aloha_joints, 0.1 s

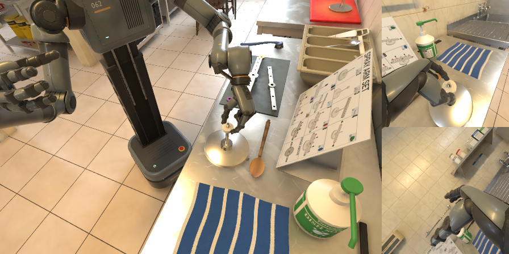R joints 15 23 32 107 -88 58 -143, 546 -280 1349, 30 95 11, 93 -32 18, 96, tips 17 -13 122, 29 106 123, 6 107 125, -18 107 121. L joints 34 40 -37 99 46 -57 56, 645 91 994, -7 -50 -87, -100 1 8, 20, tips 19 -20 124, 25 -69 124, 6 -45 63, -14 -43 56. Torso joints 746. Base. Camera 955 -241 1529, -56 32 -76, 59 81 -9
[0.589, 0.701, -0.648, 1.724, 0.809, -1.002, 0.986, 0.21, 0.019, -0.020, 0.124, 0.025, -0.069, 0.124, 0.006, -0.045, 0.063, -0.014, -0.043, 0.056, 0.263, 0.394, 0.553, 1.873, -1.536, 1.019, -2.498, 1.00, 0.017, -0.013, 0.122, 0.029, 0.106, 0.123, 0.006, 0.107, 0.125, -0.018, 0.107, 0.121, 0.746, 0.000, 0.000, 0.000]

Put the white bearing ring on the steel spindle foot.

[0.562, 0.678, -0.667, 1.681, 0.782, -0.949, 0.965, 0.05, 0.018, -0.028, 0.123, 0.024, -0.061, 0.122, 0.006, -0.045, 0.063, -0.013, -0.042, 0.057, 0.263, 0.394, 0.554, 1.873, -1.536, 1.019, -2.497, 1.00, 0.017, -0.013, 0.122, 0.029, 0.106, 0.124, 0.006, 0.107, 0.125, -0.018, 0.107, 0.121, 0.746, 0.000, 0.000, 0.000]
